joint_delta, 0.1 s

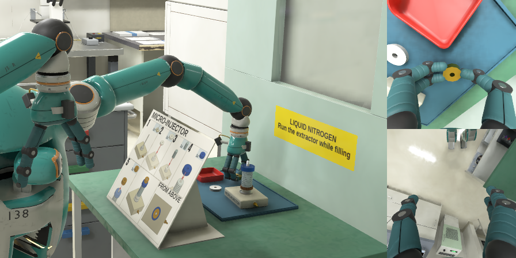R joints 106 56 -51 110 116 -111 -5, 354 -114 326, 0 0 -100, 0 100 0, 126, tips 0 -75 146, 12 74 147, -12 74 147. L joints 65 105 -123 51 -24 58 30, 170 800 20, 0 -1 -100, -9 100 -1, 22, tips 0 23 130, 12 -15 130, -12 -17 131. Torso joints 476. Base. Camera 1189 -831 696, -57 78 -26, 80 60 3

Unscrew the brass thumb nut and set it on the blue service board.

L484489498498520486492485t500496499i500502499m500505498 B500500500
